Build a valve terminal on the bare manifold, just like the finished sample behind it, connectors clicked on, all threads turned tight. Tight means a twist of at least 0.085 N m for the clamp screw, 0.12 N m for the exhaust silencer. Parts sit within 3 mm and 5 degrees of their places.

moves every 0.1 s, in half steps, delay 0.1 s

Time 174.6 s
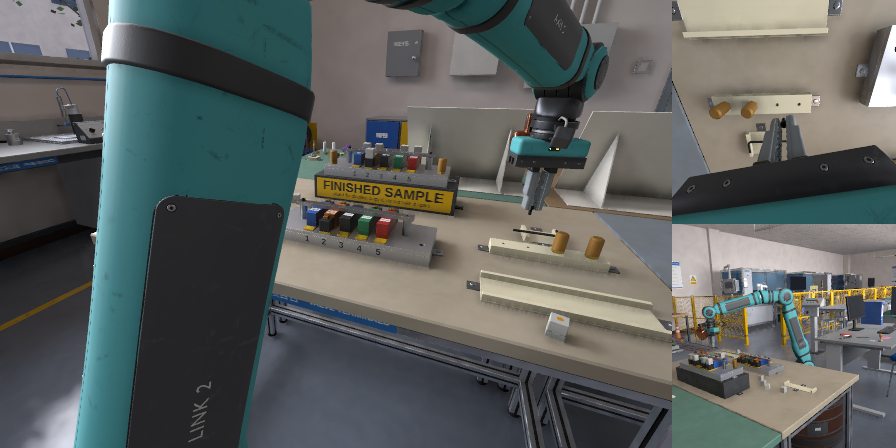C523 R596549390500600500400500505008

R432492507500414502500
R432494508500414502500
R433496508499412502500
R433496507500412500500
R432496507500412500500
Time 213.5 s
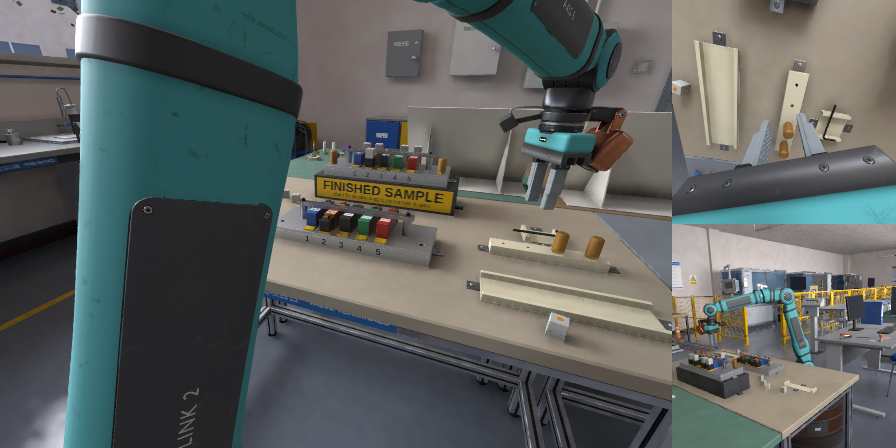C523 R603547384499600500483500599035

R585508480500414498500
R584512480501414498500
R582524481500418500500
R575536484500426500500
R554544488498446499500
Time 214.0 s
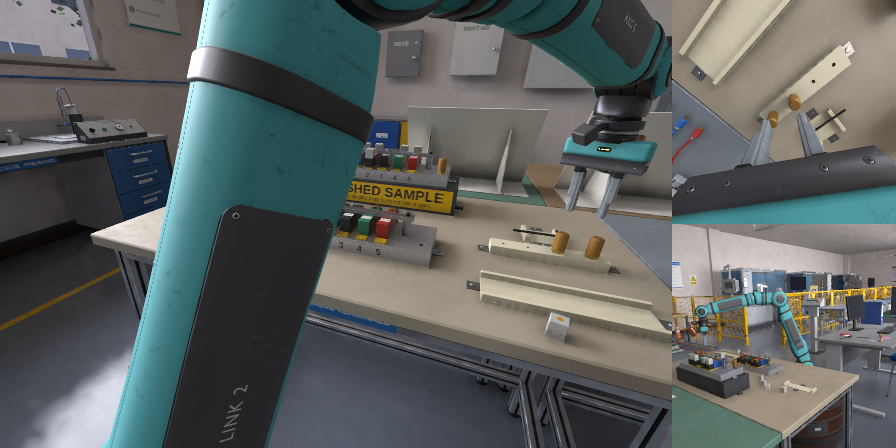C523 R622552381500600500427500568035

R531542493500466497500
R509526495500484497500
hold
R499500498
hold
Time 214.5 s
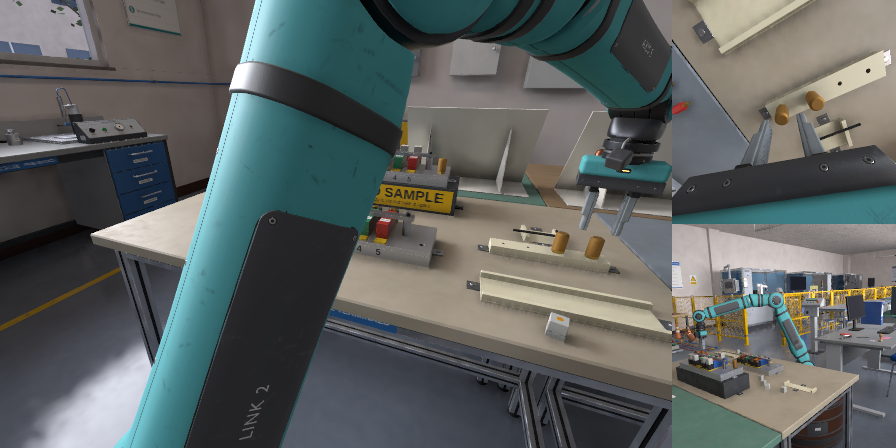C523 R626558380500600500417500556035

hold
hold
R501498497
R502504496501500502500
R503516498
R502526499
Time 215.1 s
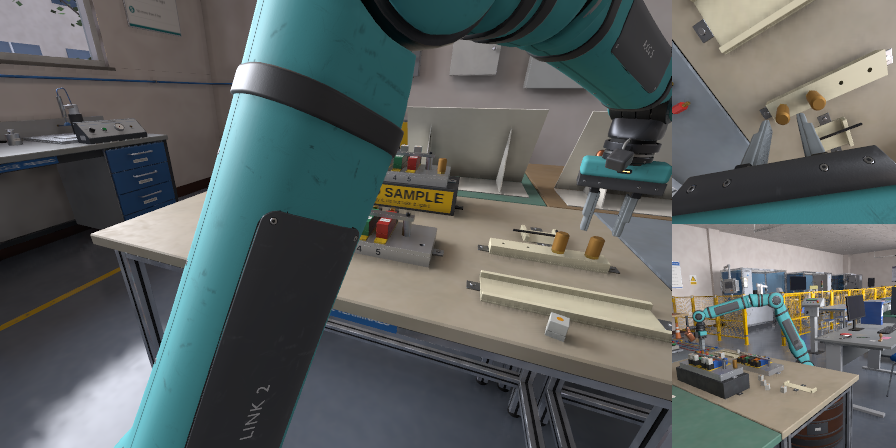C523 R627559379500600500417500556035

R499530498
R496528498
R496520498
R497512499
hold
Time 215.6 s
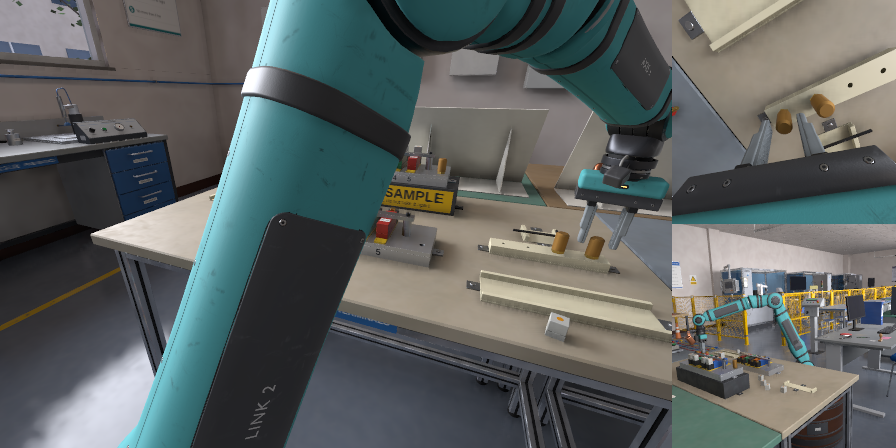C523 R627565379500600500417499556035

R497500499500500500465
hold
hold
hold
R499494498
R499472498
